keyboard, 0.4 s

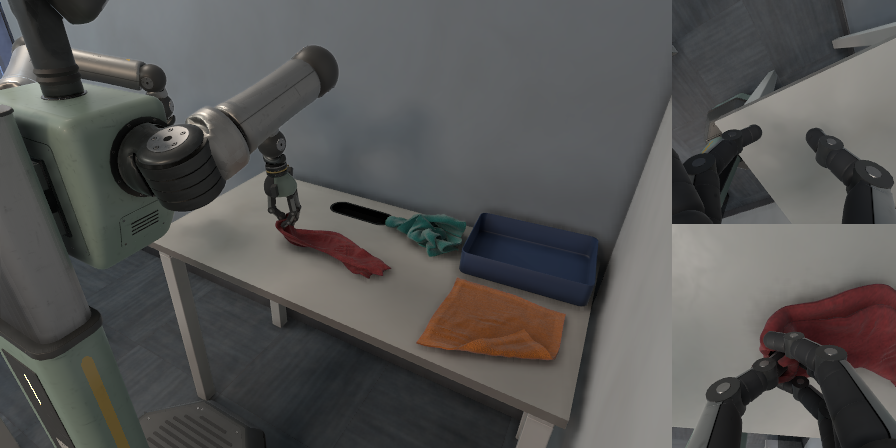R -152 655 1107, 11 99 -3, 98 -11 -17, 0, tips 0 -3 143, 23 -8 142, 0 13 150, -23 -5 143. L -504 592 1244, 0 100 0, 88 0 47, 42, tips 0 31 145, 23 -103 129, 0 -29 147, -23 -103 129. Base. Camera 726, -1 52 85, 100 1 0

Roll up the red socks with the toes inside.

R> a40 f30 s1 i1 q6 j4
